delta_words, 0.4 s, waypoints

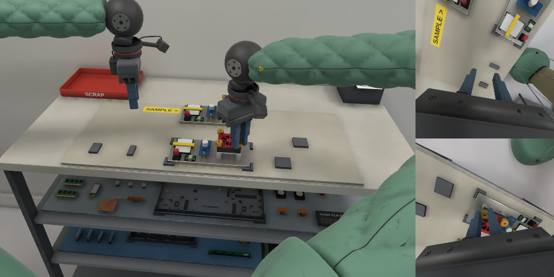R 81 495 690, 0 100 0, -83 0 -56, 16. L -187 428 780, 0 100 0, 13 0 -99, 38. Camera 569, 0 58 82, 100 -1 0

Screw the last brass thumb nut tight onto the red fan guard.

R right 0 cw 52 close 9 L right 0
